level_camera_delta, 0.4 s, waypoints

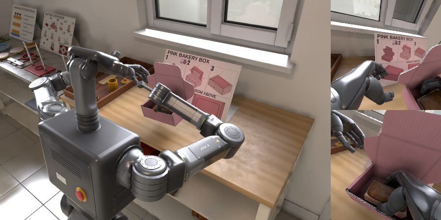R -56 714 967, -22 95 22, 53 -7 85, 57, tips 15 11 125, 21 83 125, 4 84 126, -13 84 121, -28 85 109. L -144 657 1129, 60 67 -44, -61 3 -79, 48, tips 15 -15 124, 21 -78 125, 4 -78 125, -12 -78 122, -27 -81 109. Base. Camera 826, -4 60 80, 100 6 0

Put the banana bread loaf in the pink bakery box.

R498537512495500504509t502493500i500501500m500504500r500500500l500500500 L500500500t500500500i500500500m500500500r500500500l500500500 B500500500
